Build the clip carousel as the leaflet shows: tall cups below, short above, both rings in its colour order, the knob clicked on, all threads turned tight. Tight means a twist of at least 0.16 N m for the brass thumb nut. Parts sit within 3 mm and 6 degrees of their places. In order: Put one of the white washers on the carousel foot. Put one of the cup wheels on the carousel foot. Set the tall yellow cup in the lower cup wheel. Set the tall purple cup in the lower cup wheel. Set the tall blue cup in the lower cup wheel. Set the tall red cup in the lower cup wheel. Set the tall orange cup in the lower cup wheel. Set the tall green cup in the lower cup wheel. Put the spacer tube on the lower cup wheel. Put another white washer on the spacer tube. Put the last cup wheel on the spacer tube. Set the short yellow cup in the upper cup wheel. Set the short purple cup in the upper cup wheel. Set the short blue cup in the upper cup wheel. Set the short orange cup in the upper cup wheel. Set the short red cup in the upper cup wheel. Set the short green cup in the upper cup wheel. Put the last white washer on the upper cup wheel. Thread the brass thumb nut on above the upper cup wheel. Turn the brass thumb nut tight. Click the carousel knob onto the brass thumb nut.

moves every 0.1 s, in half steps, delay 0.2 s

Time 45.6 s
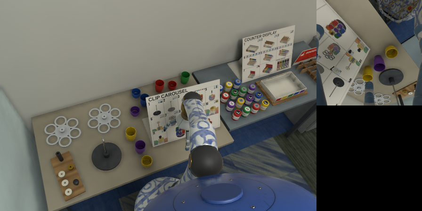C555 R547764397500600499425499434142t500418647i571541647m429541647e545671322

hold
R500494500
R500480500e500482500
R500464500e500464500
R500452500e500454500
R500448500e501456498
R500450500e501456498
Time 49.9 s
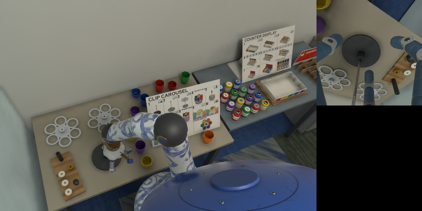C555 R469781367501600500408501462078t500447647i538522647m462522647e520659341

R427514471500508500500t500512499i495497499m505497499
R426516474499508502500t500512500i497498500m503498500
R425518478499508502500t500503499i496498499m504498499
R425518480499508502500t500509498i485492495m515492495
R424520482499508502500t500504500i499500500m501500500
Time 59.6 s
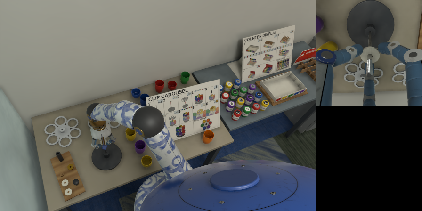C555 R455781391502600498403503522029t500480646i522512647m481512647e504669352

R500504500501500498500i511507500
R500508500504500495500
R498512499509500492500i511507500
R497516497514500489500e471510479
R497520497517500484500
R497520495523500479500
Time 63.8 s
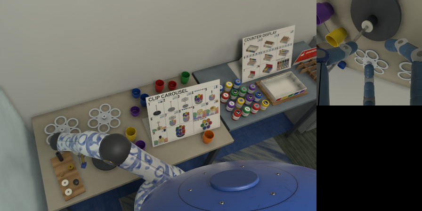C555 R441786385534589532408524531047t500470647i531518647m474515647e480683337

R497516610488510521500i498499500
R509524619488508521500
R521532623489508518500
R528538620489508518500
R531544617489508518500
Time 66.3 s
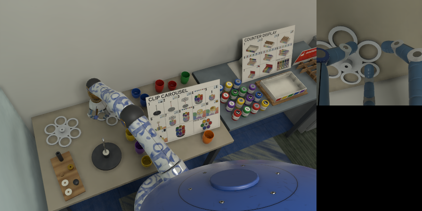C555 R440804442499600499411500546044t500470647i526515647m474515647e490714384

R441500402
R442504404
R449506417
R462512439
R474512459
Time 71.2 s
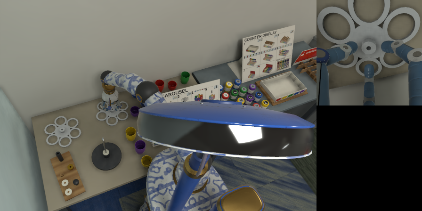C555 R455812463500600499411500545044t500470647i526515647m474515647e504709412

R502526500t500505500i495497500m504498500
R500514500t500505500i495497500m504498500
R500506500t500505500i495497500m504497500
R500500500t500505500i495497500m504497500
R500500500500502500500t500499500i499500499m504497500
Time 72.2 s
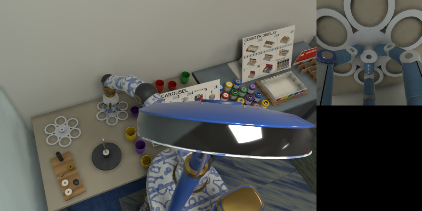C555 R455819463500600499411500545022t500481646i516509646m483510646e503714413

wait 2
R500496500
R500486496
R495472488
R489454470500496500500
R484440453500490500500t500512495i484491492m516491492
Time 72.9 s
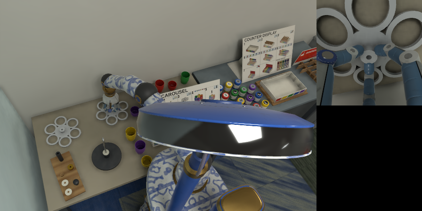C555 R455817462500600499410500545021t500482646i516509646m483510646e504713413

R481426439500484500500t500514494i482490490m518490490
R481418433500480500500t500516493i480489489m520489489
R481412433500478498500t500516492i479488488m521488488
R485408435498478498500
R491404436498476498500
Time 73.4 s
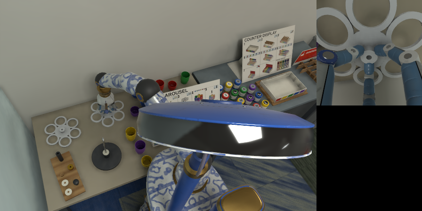C555 R451799449499600500406499533020t500482646i515509646m483510646e504697404

R495402438498474500500
R499402440498472500500
R506402442498468498500
R507406438500466498500
R509412430500464498500
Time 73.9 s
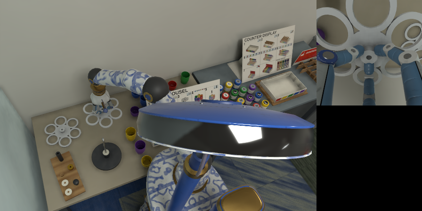C555 R449774432499600500401499510020t500482646i515508646m483509646e511680392

R505428418498464498500
R500444406498464498500
R494468402498466498500
R490486406498472498500
R487500426498480500500
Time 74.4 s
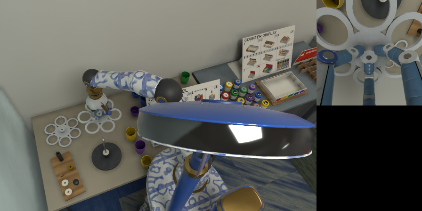C555 R450755411500600500402500478020t500482646i515508646m483509646e520668380

R490508450498488500500
R495508476
R498502492
hold
hold
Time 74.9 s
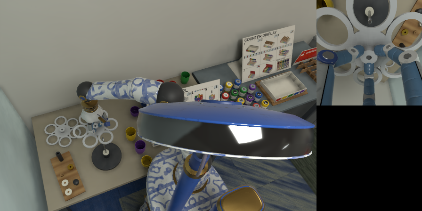C555 R447756397500600499406500466020t500482646i515508646m483509646e521665375

R508504494500496498500
R517508487500492498500
R525512479500492500500
R529516477
R527522479
R521524483
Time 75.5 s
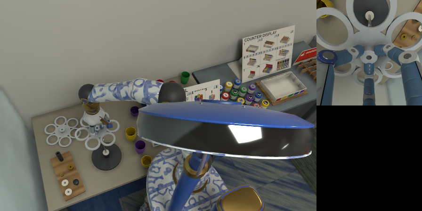C555 R450757394501600499408500462020t500482646i515508646m483509646e523664373

R512522490
R506518494
R502514498
R502512500
R502510500
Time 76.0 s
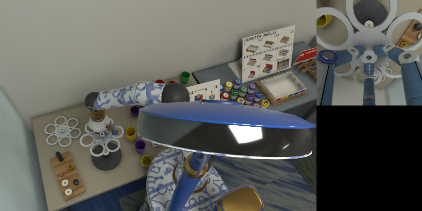C555 R455763391501600499408500462020t500482646i515508646m483509646e524663372

R500508500
R500506500
R500506500
hold
hold
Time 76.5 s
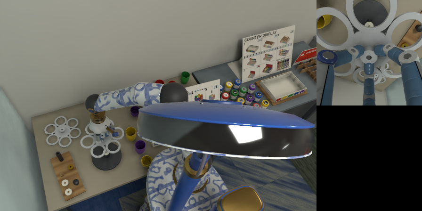C555 R455766390501600499408500461020t500482646i515508646m483509646e523664373

hold
R500508500t500513494i484491491m518490490
R500518500t500511495i486492493m515492492
R500524500t500509496i488493494m513493493
R500524500t500508497i489494495m512494494
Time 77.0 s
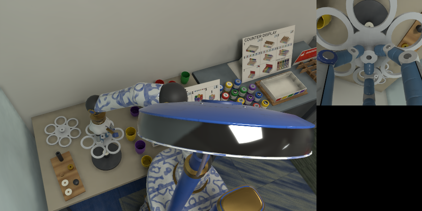C555 R455768390501600499408500461020t500482646i515509646m483509646e523664373

R500520500t500507497i490495495m511494495
R500512500i491495496
R500506500m510495495
Rt499506497i492495496
R500502500m509495496
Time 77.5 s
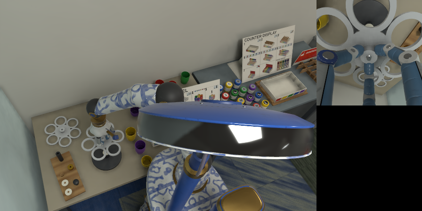C555 R455773391501600499408500461021t500482646i516509647m483510646e521665374

R502502498i492496496
R502502500
R502502502
R500506502
R500512500
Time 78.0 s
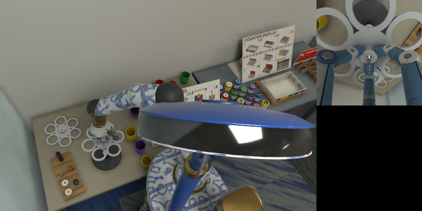C555 R455774390501600499408500462022t500481646i516509647m482510646e520666374

R500514500
R500512500498500500500
R500506502488500501500
R500500504480500503500
R500498504484500503500
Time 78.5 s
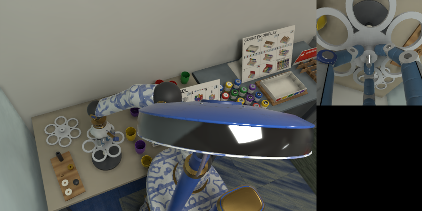C555 R455777390501600498408500461022t500482646i516509647m482510646e519667375

hold
hold
Rt500506498i502501500
hold
Ri505503502
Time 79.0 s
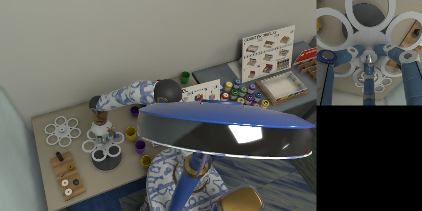C555 R455777391500599489408495462022t500482646i516509647m482510646e520668379

Ri504503502m507494496
Ri504503501
Ri505503501
Ri505503501
Ri505503501
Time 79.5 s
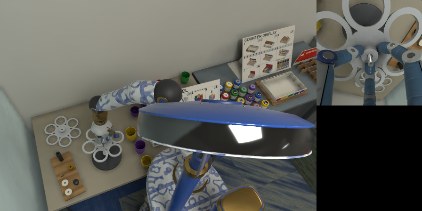C555 R455777391500599489408495462026t500482646i523513649m484511646e520668379

hold
hold
R502506498i515508500
R502514498i515508500
R500522500i515508500
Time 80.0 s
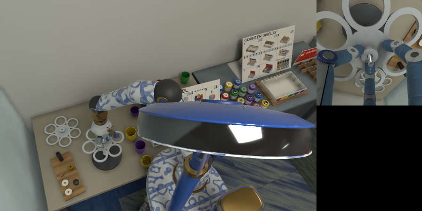C555 R455777391500599489408495462031t500482646i529516650m484511646e520668379

R500528498i514508498
R500530498502500500500i513508497
R500528498504500500500i511507497
R500526498508500500500
R500522498514500499500
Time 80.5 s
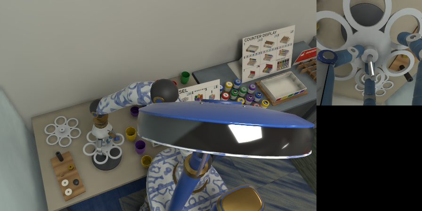C555 R455783391500599490408496462048t500482646i552529648m484511646e517670381

R502518496520500497500
R500514494526500497500
R500512494530500497500
R500510494534500497500
R500510494536500494500
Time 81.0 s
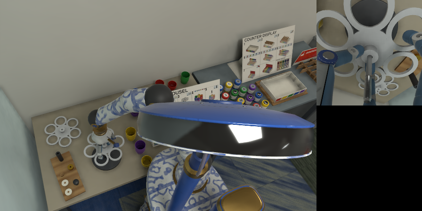C555 R455789391502600506408504462052t500482646i556532647m484511646e513670376

R500512492538500494500
R500512492538500496500
R500510494536500496500
R500512494532500497500
R500516496526500497500
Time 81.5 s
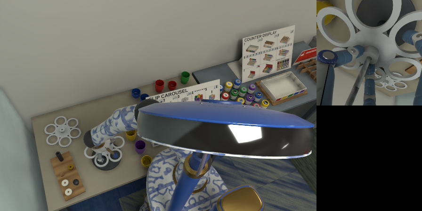C555 R455792391506593537408520465052t500482646i556532647m484511646e505672361

R500524496516500499500
R500534498
R500542498502500500500
R500542498e471528485
R500536498
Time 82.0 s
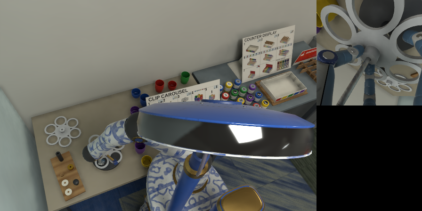C555 R455798391507586550409526469052t500482646i556532647m484511646e498677352

R500526498
R500518498
R500512498
R500508498
hold
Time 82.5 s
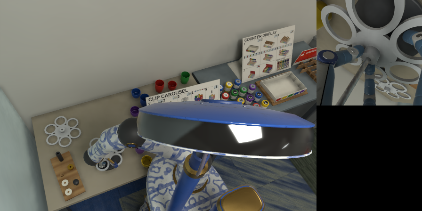C555 R455806391508586551409526469052t500482646i556532647m483511646e493682350

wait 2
R500500500t500503499m504497498
R500496502t500499500m501500500
R500490502i501501500m499500500
R500482500t500498500i502501500m498500500
R500470490t500498500i503502500m497501500
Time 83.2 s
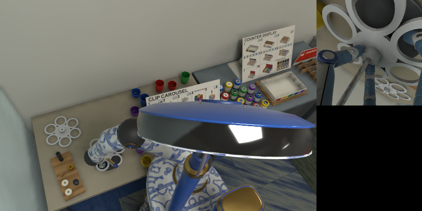C555 R455806391507586551409526469052t500482646i556532647m484511646e493683350

R497458482t500494500i504502500m494503500
R497446476t500483500i508505500m485508500
R497438472t500479501m483509501
R497434470t500484500i503502499
R497436474i498499500m493504500
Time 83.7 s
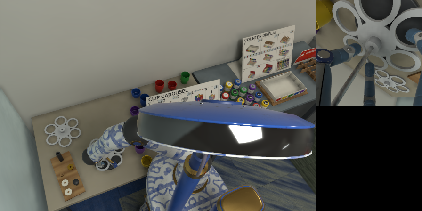C555 R455797388507586551409526469068t500473646i562536647m476515646e498677350

R497446486i497498500
R500454498i497498500
R502448506500502500500i496498500m499500500
R504434510498504500500i496498500
R511430518494508504500i496498500
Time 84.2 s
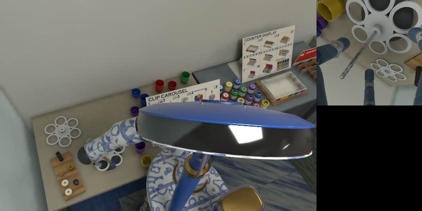C555 R454782383507586551409526469089t500457646i562536647m463522647e507670350

R521438529490512506500i496498500
R534460541486518509500i496498500
R546484548482522511500i496497500
R560514557479526513500i496497500
R571536565475530515500i496497500
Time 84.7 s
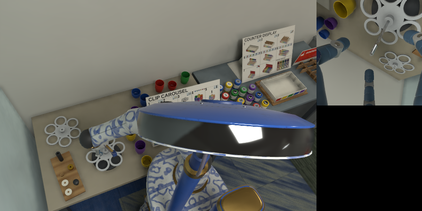C555 R459767388507590544405520475085t500457646i556533647m463521647e520662354

R575554569473532513500i496498500
R573566569472530511500i496498500
R563576569472528509500i496498500
R551580570472524509500i496498500
R537578565476520507500i496498500
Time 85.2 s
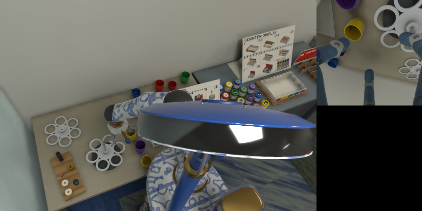C555 R476777404505598521400505498080t500457646i550529646m463521647e526660364

R524572555480516507500i496497500
R514556537488512505500i496497500
R505540524494506502500i496497500
R502520510i496498500
R500506504i496498500
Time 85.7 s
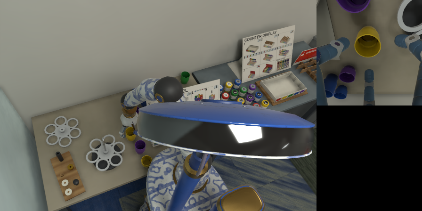C555 R485797419500600501401500516075t500457646i545526646m463521647e520669384

R500500500500500500500i496498500
Ri496498500
R500502500t500503500i498499500m502499500
R500516500t500505500i496498500m504498500
R500532498t500505500i496498500m504498500
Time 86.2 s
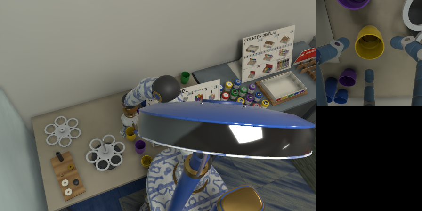C555 R485800420500600500401501516071t500457646i539522646m463521647e519671387

R498536498500498500500t500505500i496498500m504498500
R500530500t500505500i496498500m504497500
R500518500t500505500i496498500m504497500
Rt500505500i496497500m504497500
R500500500500502502500t500505500i496497500m504498500
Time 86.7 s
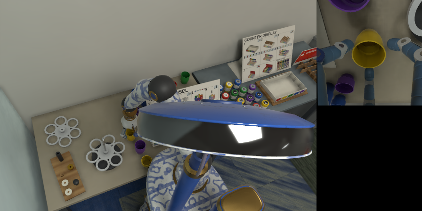C555 R485806420501600499401501516059t500464646i534520647m468519647e516675390

R502498500t500501500i499499500m501500500
R500486500t500503499i495497499m505497499
R498472498t500507498i490495497m510494497
R490452494t500509497i488493496m512493496
R476438491
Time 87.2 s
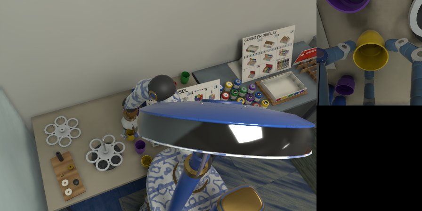C555 R485806420500600499401500516053t500468647i532518647m470517647e516674390

R449428482i489494497
R427428473
R411434470e480496461
R402446466
R398468458
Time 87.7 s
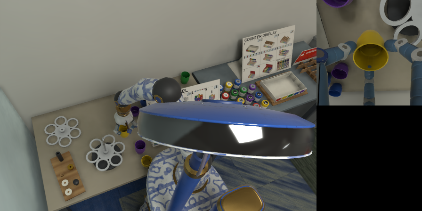C555 R475790416500600500401500516050t500469646i531518646m472516647e519668381

R402490454
R410512456
R422524459
R445528468
R467524479
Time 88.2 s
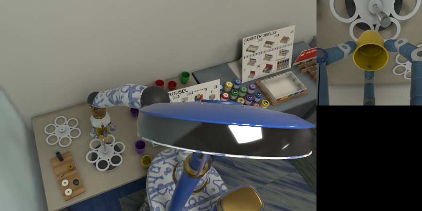C555 R450784406501600500401501516050t500469646i531518646m472516647e508673376

R484514491
hold
hold
hold
R504510502
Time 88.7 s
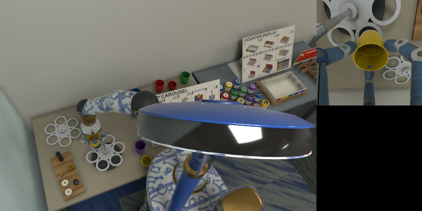C555 R441789401500600500401500516050t500469646i531518646m472516647e502678375

R506518502i489495497m510493496
R506518502
R504514500
R502512500
R500514500
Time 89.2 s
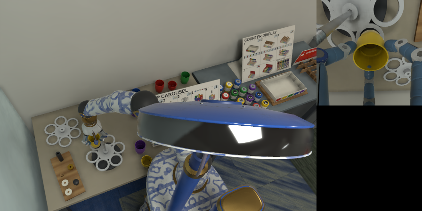C555 R442791401500600499401500516050t500469646i531518646m471516646e501679375

R500520500
R500524500
R500524500
R500520500
R500514500
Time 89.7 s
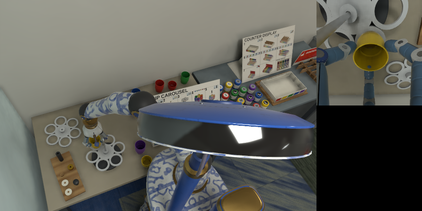C555 R442796401500600499401500516050t500469646i530518646m471516646e499681376

R500508500
hold
hold
R502500500
hold
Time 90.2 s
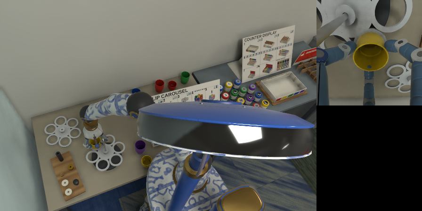C555 R442800401500600500401500516050t500469646i530518646m471516646e498683377

Rt500506498i492496498m508495497
Rt500502499i497498499m503498499
R500500500500502498500t500499500i501500500m499500500
Rt500499500i501501500m499501500
R500498500500502500500t500498500i501501500m499501500
R500484500t500498500i502501500m498501500
R502470502t500493500i505503500m496503500
R512462507500502500500t500491500i506503500m494504500
